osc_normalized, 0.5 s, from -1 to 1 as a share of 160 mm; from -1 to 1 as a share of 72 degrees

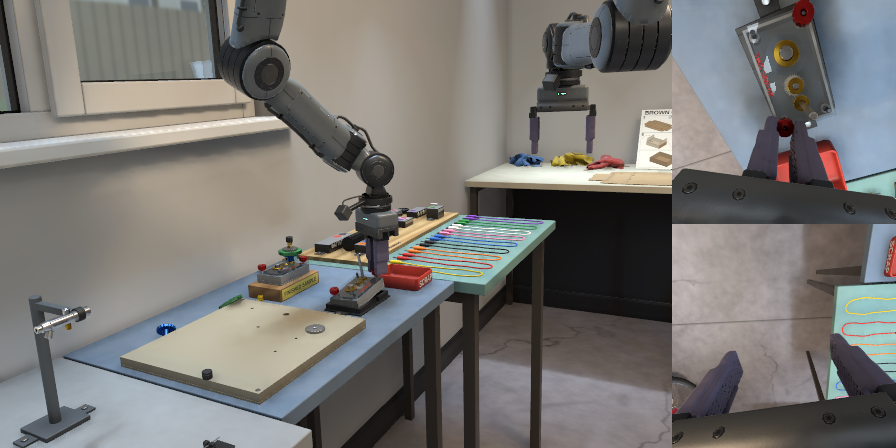R 508 -96 1100, 0 0 -100, 0 100 0, 94. L 343 253 870, 0 1 -100, 62 78 1, 17. Base. Camera -828 -188 1239, 89 40 -21, 40 -91 -6

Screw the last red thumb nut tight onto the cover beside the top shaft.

[0.000, 0.000, 0.000, 0.000, 0.000, 0.000, -1.00, -0.006, 0.001, -0.022, 0.000, 0.000, 0.000, 1.00, 0.000, 0.000, 0.000]
